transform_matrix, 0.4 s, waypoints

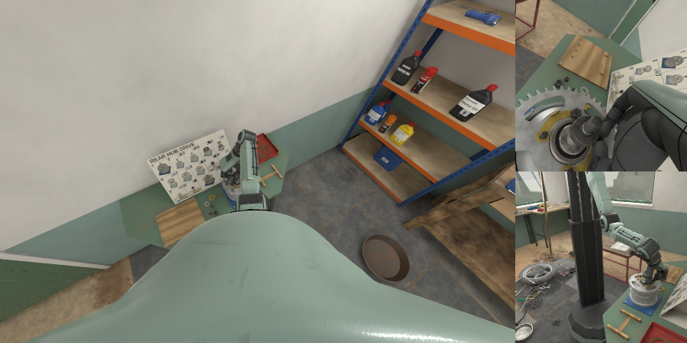R 612 104 141, 2 -9 -100, -25 96 -9, 0, tips 23 42 129, 25 69 131, 8 52 84, -14 49 74. Base. Head -3 58. Camera 99 -4 992, 53 -3 -85, -5 -100 0
matrix: -0.968 -0.251 0.021 0.612 -0.252 0.963 -0.092 0.104 0.003 -0.095 -0.996 0.141; gripper: 0.000; thumb: 0.023 0.042 0.129; index: 0.025 0.069 0.131; middle: 0.008 0.052 0.084; ring: -0.014 0.049 0.074
base: 0.000 0.000 0.000
head: -0.055 1.013

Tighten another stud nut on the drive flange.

matrix: -1.000 0.024 0.004 0.612 0.023 0.996 -0.087 0.103 -0.006 -0.087 -0.996 0.141; thumb: 0.023 0.051 0.124; index: 0.026 0.060 0.126; middle: 0.008 0.053 0.078; ring: -0.014 0.050 0.070
